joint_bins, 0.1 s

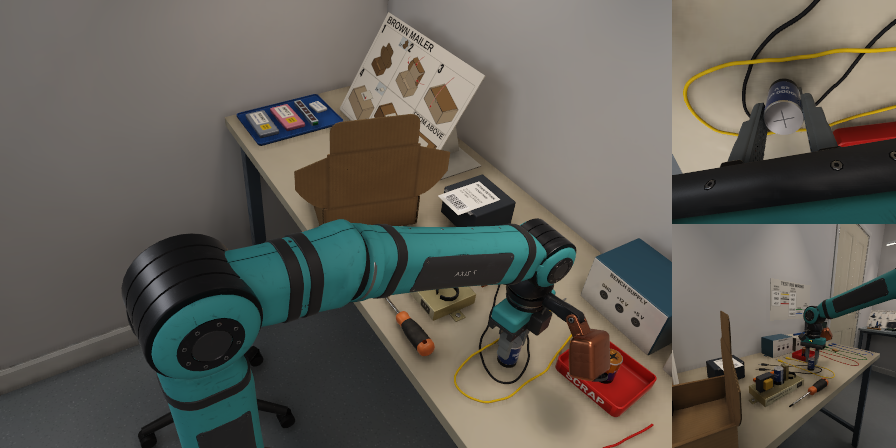R joints -24 -6 119 0 67 79, 523 210 845, 0 0 -100, 81 58 0, 34. Base. Camera 160 -434 1703, 6 76 -65, 100 -8 0

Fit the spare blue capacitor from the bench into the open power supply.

128 127 126 128 131 128 1 128 128 128
